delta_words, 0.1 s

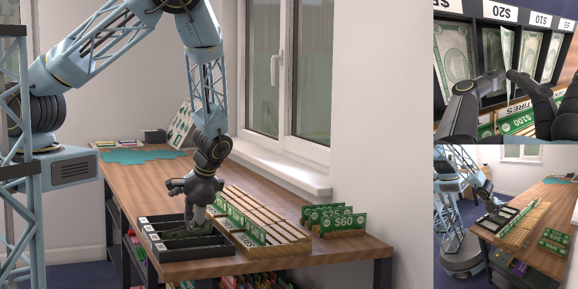R -76 478 1617, -23 90 36, -27 -42 87, 0, tips 0 -12 175, 30 125 157, 0 10 178, -30 125 157. Base. Camera 539, 0 15 99, 100 0 0

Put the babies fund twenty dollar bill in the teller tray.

R right 0 tipaway 0t500497501i500500501m500502501 B500500500
